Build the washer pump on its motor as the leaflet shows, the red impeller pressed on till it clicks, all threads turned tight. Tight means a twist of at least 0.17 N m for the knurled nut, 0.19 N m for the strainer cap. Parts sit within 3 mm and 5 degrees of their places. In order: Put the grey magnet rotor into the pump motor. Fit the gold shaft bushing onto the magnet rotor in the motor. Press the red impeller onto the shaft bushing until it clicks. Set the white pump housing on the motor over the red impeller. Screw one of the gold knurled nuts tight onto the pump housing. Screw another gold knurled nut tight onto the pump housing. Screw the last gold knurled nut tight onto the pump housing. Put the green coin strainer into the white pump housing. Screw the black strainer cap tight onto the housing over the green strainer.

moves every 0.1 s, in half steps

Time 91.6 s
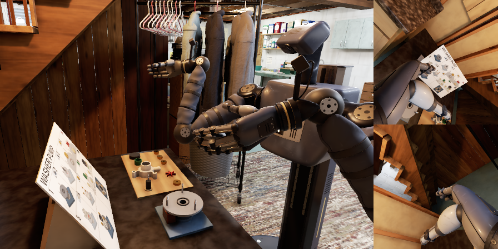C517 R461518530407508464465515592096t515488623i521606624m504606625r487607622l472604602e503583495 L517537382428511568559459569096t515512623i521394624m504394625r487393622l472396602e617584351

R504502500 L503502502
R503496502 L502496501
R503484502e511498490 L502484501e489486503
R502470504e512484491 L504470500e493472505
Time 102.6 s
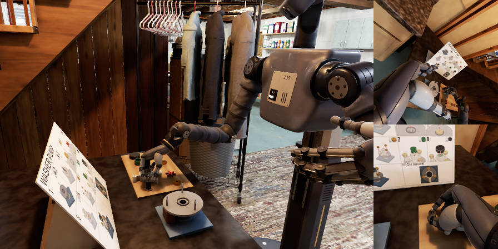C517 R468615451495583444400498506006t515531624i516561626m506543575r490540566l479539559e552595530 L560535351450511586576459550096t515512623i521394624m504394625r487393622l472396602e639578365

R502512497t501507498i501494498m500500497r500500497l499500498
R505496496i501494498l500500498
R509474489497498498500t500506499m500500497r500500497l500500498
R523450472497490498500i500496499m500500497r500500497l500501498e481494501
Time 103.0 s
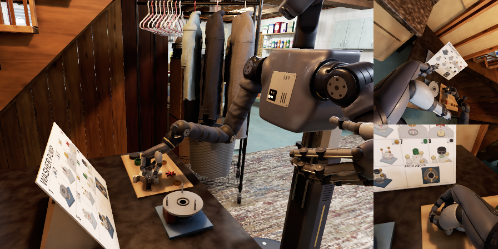C517 R470611449497582443400500504000t516537623i517555624m506543571r490540563l479539556e552595530 L559535351450511586576459550096t515512623i521394624m504394625r487393622l472396602e639578365

R540438452498482499500t500503499i500496499m500500497e462486506
R554444436500474500500t500504499i500496499m500500497r500500497l500501498e464486495
R561452424500470500500t499497502i499504502m500500505r500500505l500499504e472490477
R562458423498468499500t499498502i499503502e467486478
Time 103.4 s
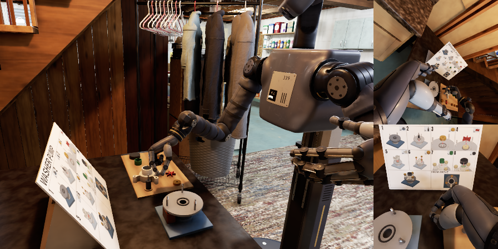C517 R482599434508582444401500485000t515538623i516555624m506543572r490540564l478540557e545593528 L559535351450511586576459550096t515512623i521394624m504394625r487393622l472396602e639578365

R541476450498478499500t500500502i500501502e470486492
Rt500504501i500497501e487492502
Rt500505500i501496500
R499500502500500500500i501496500
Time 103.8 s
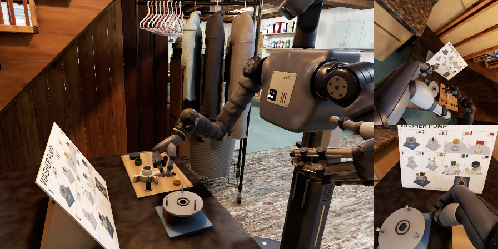C517 R486597430512582444402500478000t515540625i517554626m506543574r490540566l478539559e542591527 L559535351450511586576459550096t515512623i521394624m504394625r487393622l472396602e639578365

R493500508500496500500t500499500i500501500 L500500500
R480500518500492500500t500490501i499509501
R463502536502486501500t500483500i498516500
R451504552502482501500t500484499i499516499
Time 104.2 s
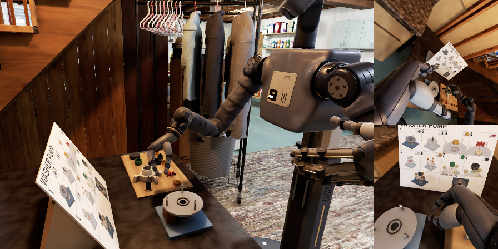C517 R480598436516583446404500470010t515529625i516564626m506543575r490540566l478539559e538589531 L560535350450511586576459550096t515512623i521394624m504394625r487393622l472396602e639578365

R440504562500480500500
R435504566500478500500
R438506563502478501500t500498500
R444510555503478499500
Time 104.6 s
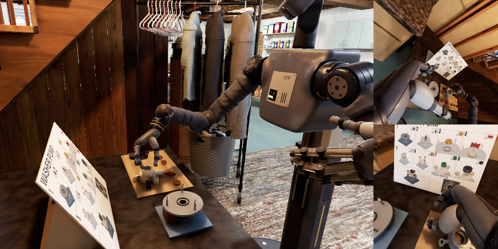C517 R468599448524583449410500457020t515522624i516571625m506543575r490540566l478539559e530582542 L559535351450511586576459550096t515512623i521394624m504394625r487393622l472396602e639578365

R456516544502480501500
R467522532502482501500
R483524513500482500500
R497522501500486500500
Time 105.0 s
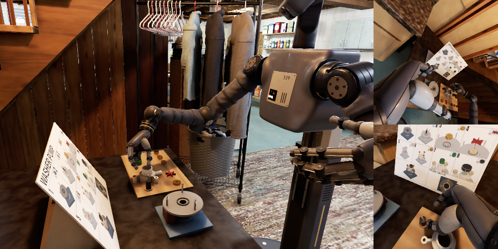C517 R461604455532583455418500443021t515521624i516571625m506543575r490540566l478539559e526577543 L559535351450511586576459550096t515512623i521394624m504394625r487393622l472396602e639578365

R503514495502492501500
R502506497
hold
hold
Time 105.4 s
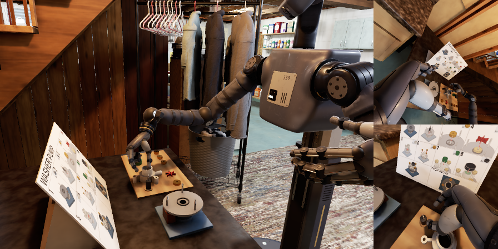C517 R462605455532584456419500441021t515521624i516571625m506543575r490540566l478539559e525577542 L559535351450511586576459550096t515512623i521394624m504394625r487393622l472396602e639578365

R509516496
R519532491
R521540487
R521540484
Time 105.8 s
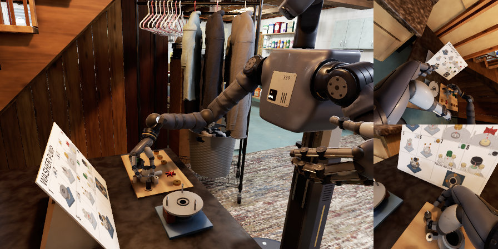C517 R465612453532584456419500441021t515521624i516571625m506543575r490540566l478539559e528580542 L559535351450511586576459550096t515512623i521394624m504394625r487393622l472396602e639578365

R515534486
R512528488
hold
R501504498
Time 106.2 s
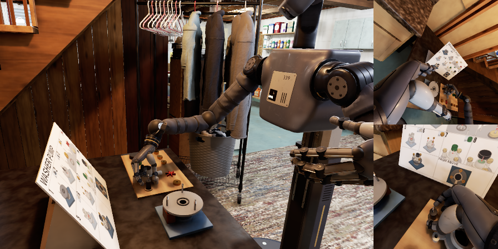C517 R467617451532584456419500441021t515521624i516571625m506543575r490540566l478539559e530582540 L559535351450511586576459550096t515512623i521394624m504394625r487393622l472396602e639578365

R500500500
hold
Rt500505500i499497500
Ri499496500
Rt500505500i500496500
Rt500504500i500495500
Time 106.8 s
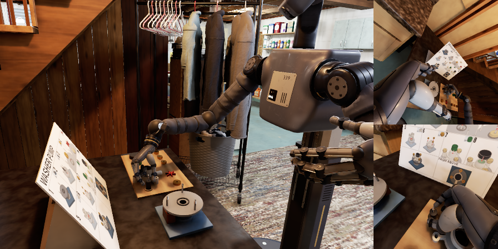C517 R467617450532584456419500441015t515525624i515569625m506543574r490540566l478539559e530582540 L559535351450511586576459550096t515512623i521394624m504394625r487393622l472396602e639578365

Rt500504500i500495500
Rt500504500i500495500
Rt500504500i501495500
Rt500504500i501495500
